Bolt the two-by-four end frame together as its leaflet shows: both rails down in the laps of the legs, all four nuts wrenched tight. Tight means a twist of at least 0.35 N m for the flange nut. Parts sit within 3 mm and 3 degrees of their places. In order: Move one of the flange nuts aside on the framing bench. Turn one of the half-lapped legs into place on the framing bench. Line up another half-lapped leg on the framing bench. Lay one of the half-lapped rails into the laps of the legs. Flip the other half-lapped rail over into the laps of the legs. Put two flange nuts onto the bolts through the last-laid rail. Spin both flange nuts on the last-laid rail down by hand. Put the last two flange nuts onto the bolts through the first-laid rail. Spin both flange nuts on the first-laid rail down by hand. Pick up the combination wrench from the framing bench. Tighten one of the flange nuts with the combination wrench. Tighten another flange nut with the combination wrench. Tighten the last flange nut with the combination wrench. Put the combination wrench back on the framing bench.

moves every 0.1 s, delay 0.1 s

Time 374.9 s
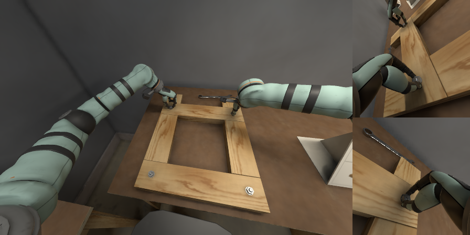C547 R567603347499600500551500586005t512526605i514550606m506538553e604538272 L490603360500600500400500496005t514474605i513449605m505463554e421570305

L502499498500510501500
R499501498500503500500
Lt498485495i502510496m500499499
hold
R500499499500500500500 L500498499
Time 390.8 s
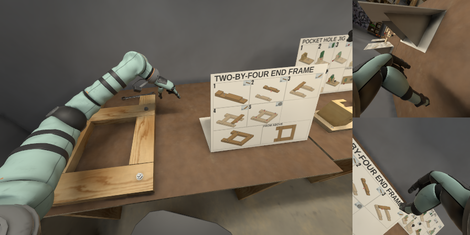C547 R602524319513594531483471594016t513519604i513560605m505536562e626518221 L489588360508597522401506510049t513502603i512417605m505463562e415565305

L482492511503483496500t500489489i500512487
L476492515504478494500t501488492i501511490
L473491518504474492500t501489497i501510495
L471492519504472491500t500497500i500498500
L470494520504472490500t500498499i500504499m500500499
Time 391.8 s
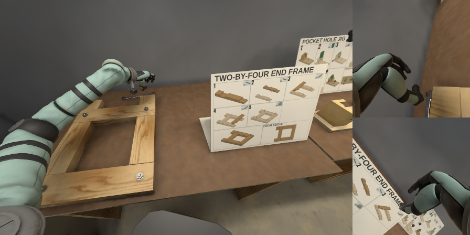C547 R602524320513594531483471594016t513519604i513560605m505536562e627518221 L461584381506593537439533428019t513483590i514440591m505463561e398567294

L472507521494472494500i500500501
L473508521490472495500t500499500
L474510521487473496500
L475512520485474497500
L477513518485475497500
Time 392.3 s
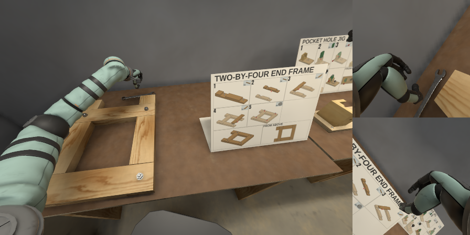C547 R602524320513594531483471594016t513519604i513560605m505536562e626518221 L446589393500598521489521403017t513481590i514440592m505463562e403567298

L481516515487479498500
L485520511489484499500
L490520506492490499500
L495518503496494500500
L498514500
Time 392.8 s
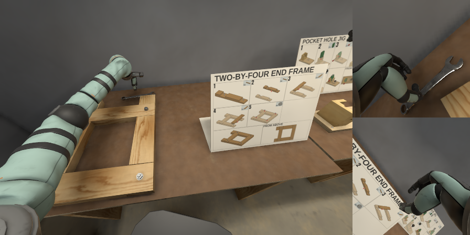C547 R602524319513594531483471594016t513519604i513560605m505536562e626518221 L437599399501600501519501402017t513481590i514440592m505463562e417565305

L499508498
L500503498500500500500
hold
hold
hold
hold
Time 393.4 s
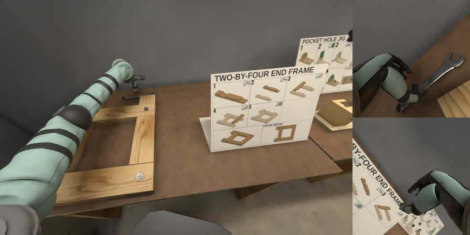C547 R602524319513594531483471594016t513519604i513560605m505536562e626518221 L437604400500600500521500402017t513481590i514440592m505463562e419566306

hold
hold
L500498498
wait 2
L500502498
L500506498
L500511498500499500500
L499516498500498500500
L499517498
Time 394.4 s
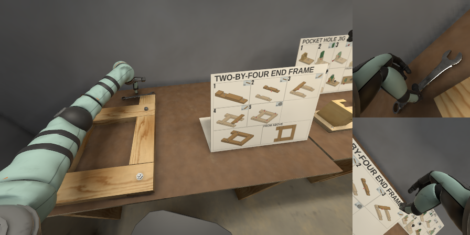C547 R602524319513594531483471594016t513519604i513560605m505536562e626518221 L437606400500600500521500402017t513481590i514440592m505463562e419568305

L500516497500499500500
L500513498
L500509498
L500505498
L499502498
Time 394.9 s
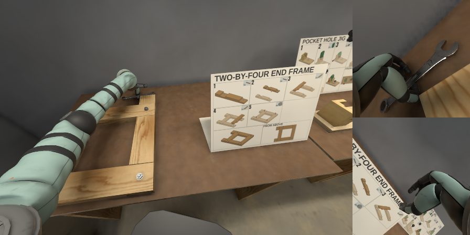C547 R602524319513594531483471594016t513519604i513560605m505536562e626518221 L437616399500600500523500403017t513481590i514440592m505463562e420571305

hold
hold
hold
Lt501496500i500505500
hold
Lt501496500
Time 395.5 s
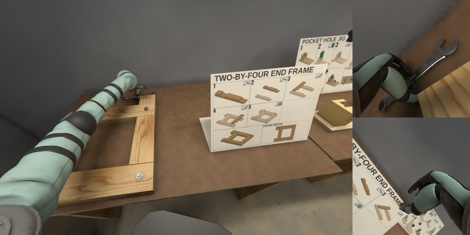C547 R602524319513594531483471594016t513519604i513560605m505536562e626518221 L437616399500600500523500403016t514480590i514441591m505463562e420572305

Li500504501
Li500504501
Lt500498501i500504501
Lt500497500i500505500
Lt500501500i500503500
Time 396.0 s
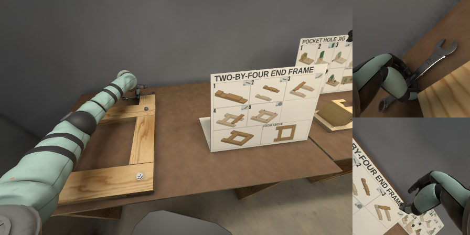C547 R602524319513594531483471594016t513519604i513560605m505536562e626518221 L437616399500600500523500403008t514476590i515447591m505463562e420572305

Lt500499499i500501499
Lt501497498i501503498m500500498
L500500498t501494498i501505498m500500497
hold
Lt500495498m500500497
Lt500494498i500506498
Li501506498m500500497
hold
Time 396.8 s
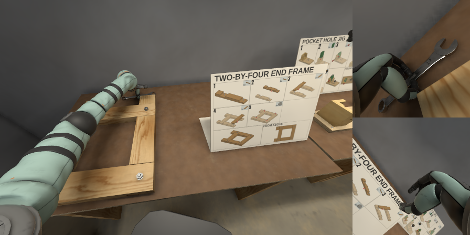C547 R602524319513594531483471594016t513519604i513560605m505536562e626518221 L437616399500600500523500403006t514475590i515449591m505463558e420572305

hold
L500498499m500500498
L500497499
L499495498
L499492498m500499498
L500489498
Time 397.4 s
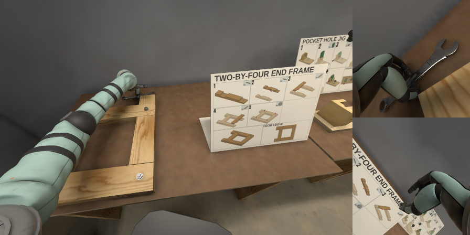C547 R602524319513594531483471594016t513519604i513560605m505536562e626518221 L437615399500600500523500403006t514474590i515449591m505463555e420571305

L500486498
L500480498
L500473498
L499469496
L500468493t502493497
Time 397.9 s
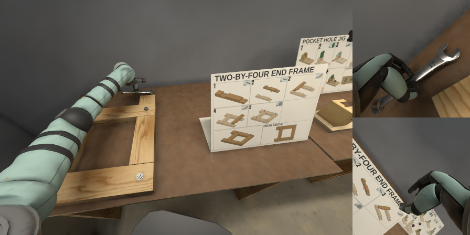C547 R602524319513594531483471594016t513519604i513560605m505536562e626518221 L437605399500600500523500403006t514475591i516450591m505462553e419568305

L500469490
L500472488
L500478489
L500486492
L499493496
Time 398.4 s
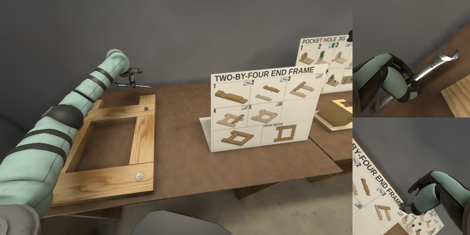C547 R602524319513594531483471594016t513519604i513560605m505536562e627518221 L437592394500600500523500403006t515475591i516451591m505462553e414564304

L499496498
hold
hold
L500496494500502500500
L500494488500504500500
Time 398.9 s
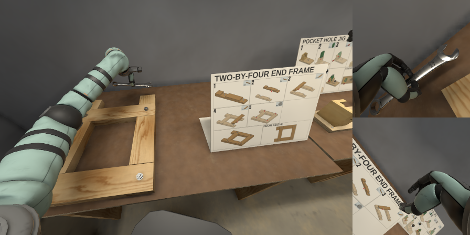C547 R602524319513594531483471594016t513519604i513560605m505536562e626518221 L437591393500600500523500403006t515475591i516451591m505462553e413564304

L500491480500508500500e482499491
L499488472500512500500
L499487464500516499500
L500488458499519499500
L500491456499520500500
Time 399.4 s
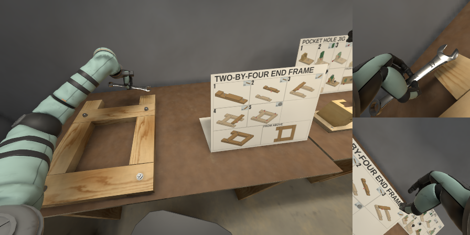C547 R602524319513594531483471594016t513519604i513560605m505536562e627518221 L437586379500600501501501400006t515475591i516451591m505462553e400564297

L500495456499520500500
L500498455499520499500
L500501455499520499500
L500504456499520500500t501493496i500504499
L499507457499520500500
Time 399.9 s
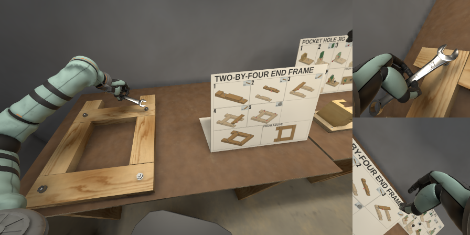C547 R602524320513594531483471594016t513519604i513560605m505536562e627518221 L437586355500600501464501407006t515475591i516451591m505462553e383563281

L499511460498518499500
L500513465498515499500e488504478
L500513473499512500500
L500513480499509500500
L500509487499506500500
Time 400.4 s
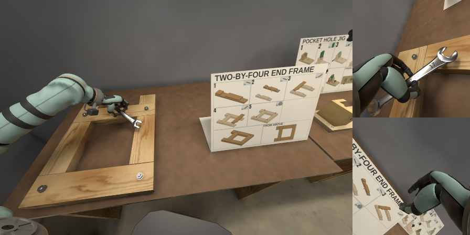C547 R602524320513594531483471594016t513519604i513560605m505536562e627518221 L437593337500600501439500421006t515475591i515450591m505462553e374562267

L500505492500503500500
L500502496
hold
hold
hold
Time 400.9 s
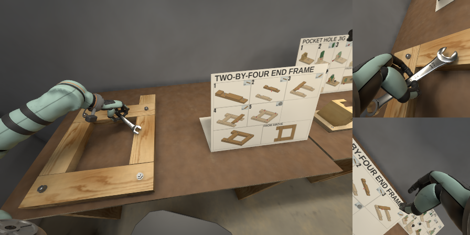C547 R602524320513594531483471594016t513519604i513560605m505536562e627518221 L437596335500600500436500423006t515475591i515450591m505462553e373564264

L500500498500502500500
L500502498
L500505498500503500500
L500507498500504500500
L499509499
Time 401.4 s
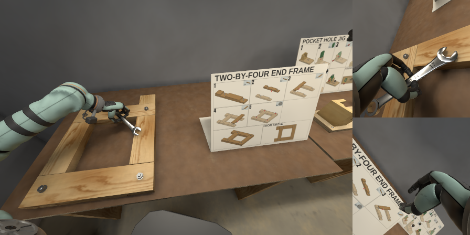C547 R602524320513594531483471594016t513519604i513560605m505536562e627518221 L437597334500600500433500425006t515475591i515450591m505462553e373565264

L499510499500501500500
L499509499
L499508499
L499507500
L499506500
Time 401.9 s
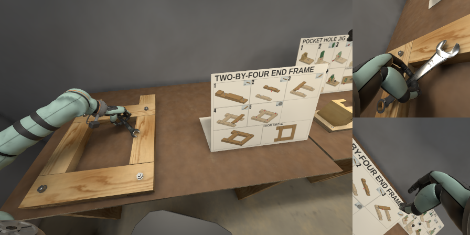C547 R602524320513594531483471594016t513519604i513560605m505536562e627518221 L437604334500600500431500427006t515475591i515450591m505462553e374569263

L499504499
L500502499
hold
hold
hold
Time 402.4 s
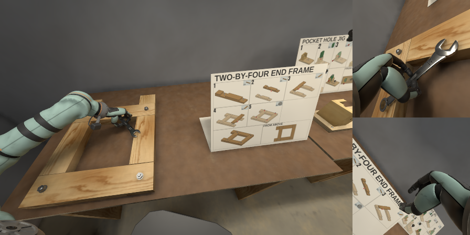C547 R602524320513594531483471594016t513519604i513560605m505536562e627518221 L437606335500600500431500427006t515474589i515448592m505462553e374571263

Lt500497499i500504498
Lt500500501i500501500
Lt500501500i500499500
Lt500502500i500498500
Lt500503500i500498500
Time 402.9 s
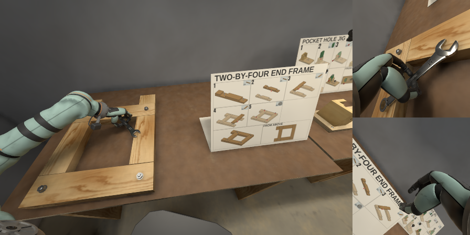C547 R602524320513594531483471594016t513519604i513560605m505536562e626518221 L437606335500600500431500427007t515475589i515447593m505462553e374571263

L499499499t500503500i500497500
Lt499508501i499491499m500501503
Lt499506501i499492499m500500505
Li499495499m500500505
Lm500500505
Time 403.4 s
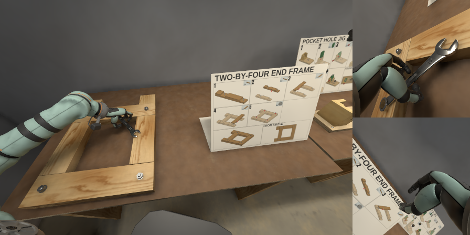C547 R602524320513594531483471594016t513519604i513560605m505536562e627518221 L437606335500600500431500427018t514482590i514439592m505463556e374571262

Lm500501504
Lm500501504
hold
hold
L500495499
L500490499
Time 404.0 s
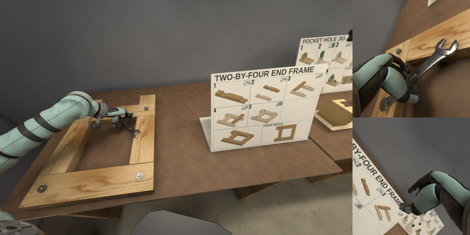C547 R602524320513594531483471594016t513519604i513560605m505536562e627518221 L437606335500600500431500427019t514483590i514438592m505464562e374571262

L500484498501500500500
L500478498503500500500e499493501
L500475498505500500500
L500473498507500500500
L500476498509500500500
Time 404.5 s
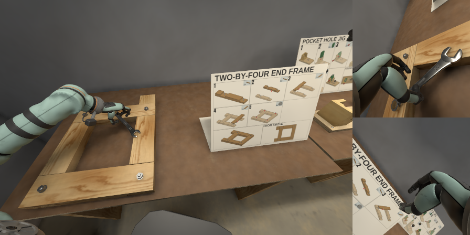C547 R602524320513594531483471594016t513519604i513560605m505536562e627518221 L437597335500600504431503427019t514483590i514438592m505464563e373567262

L500482497510500501500
L500489497507500501500
L500493498504500500500
hold
L499498499501500500500
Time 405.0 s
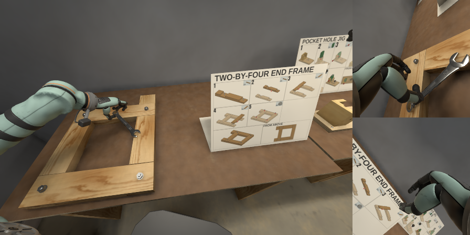C547 R602524320513594531483471594016t513519604i513560605m505536562e627518221 L437589335499598518431513428019t514483590i514438592m505464563e371565259

hold
hold
hold
B498507505
B494518515
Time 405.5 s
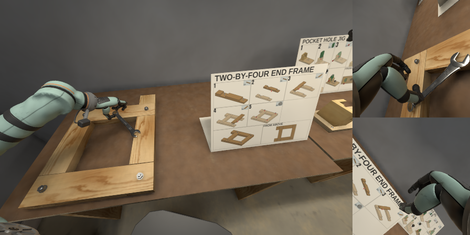C547 R602524320513594531483471594016t513519604i513560605m505536562e627518221 L437589335499598519431513428019t514483590i514438592m505464563e371565259

B490530525
B487541533
B484550540
B482555544
B481557546
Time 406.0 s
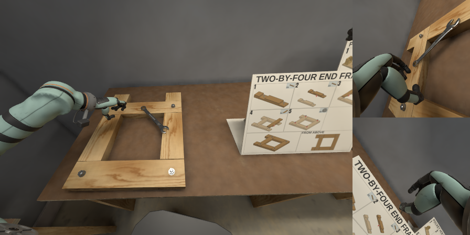C547 R601524319513594531483471594016t513519604i513560605m505536562e630517219 L436589334499598519432513428019t514483590i514438592m505464563e375565260

B481557546
B483553543
B485546538
B488537531
B492526521
